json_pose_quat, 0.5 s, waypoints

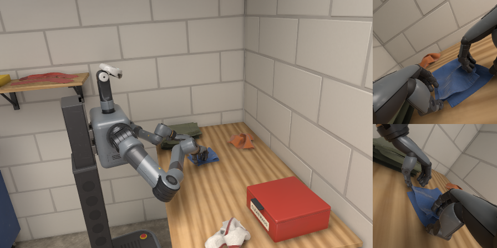R 495 -71 28, 13 19 -97, 77 61 22, 32, tips 17 23 123, 26 73 124, 6 70 124, -15 69 121. L 497 64 30, 28 -17 -95, -96 2 -28, 31, tips 17 -23 124, 26 -71 124, 6 -71 124, -15 -69 121. Base. Camera -79 -1425 844, 33 87 -37, 92 -38 -6
{"right": {"position": [0.495, -0.071, 0.028], "rotation": [0.017, 0.430, 0.896, 0.112], "gripper": 0.032, "thumb": [0.017, 0.023, 0.123], "index": [0.026, 0.073, 0.124], "middle": [0.006, 0.070, 0.124], "ring": [-0.015, 0.069, 0.121]}, "left": {"position": [0.497, 0.064, 0.030], "rotation": [0.040, -0.683, 0.712, -0.160], "gripper": 0.031, "thumb": [0.017, -0.023, 0.124], "index": [0.026, -0.071, 0.124], "middle": [0.006, -0.071, 0.124], "ring": [-0.015, -0.069, 0.121]}, "base": [0.000, 0.000, 0.000]}

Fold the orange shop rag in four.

{"right": {"position": [0.489, -0.076, 0.058], "rotation": [0.021, 0.459, 0.881, 0.112], "gripper": 0.030, "thumb": [0.017, 0.024, 0.123], "index": [0.026, 0.070, 0.125], "middle": [0.006, 0.071, 0.125], "ring": [-0.015, 0.070, 0.121]}, "left": {"position": [0.487, 0.067, 0.061], "rotation": [0.038, -0.667, 0.727, -0.160], "gripper": 0.028, "thumb": [0.017, -0.024, 0.123], "index": [0.025, -0.069, 0.124], "middle": [0.006, -0.070, 0.124]}}
